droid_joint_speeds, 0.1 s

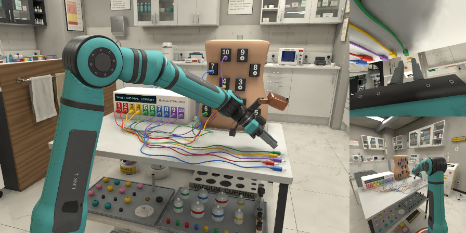R joints 57 11 103 -58 50 90, 358 -726 43, -31 -71 -63, 91 -40 0, 21. Camera -531 -265 411, 96 -10 -27, -10 -100 0

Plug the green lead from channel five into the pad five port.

[-0.02, 0.06, 0.04, -0.06, 0.05, 0.18, 0.81]
